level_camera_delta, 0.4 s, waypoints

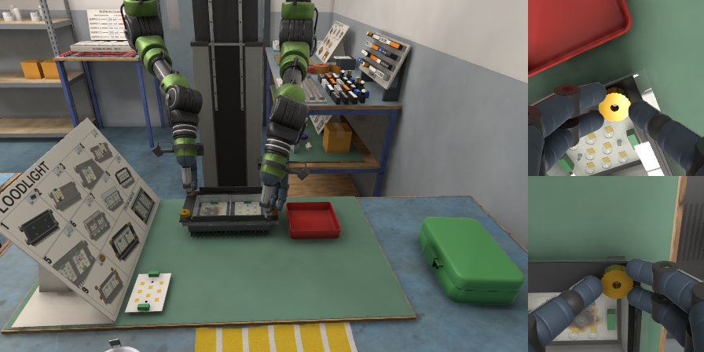R -199 499 795, -1 100 0, -12 -1 99, 17, tips 0 -19 145, 12 16 146, -12 15 147. L 28 497 705, 0 100 1, -45 0 -89, 17, tips 0 18 145, 12 -16 147, -12 -16 147. Base. Camera 1347, 1 50 87, 100 -1 0

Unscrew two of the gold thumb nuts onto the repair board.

R500487500500566499507t500498500i500505500m500505500 L500487501500567500508t500504500i500494500m500496500 B500500500
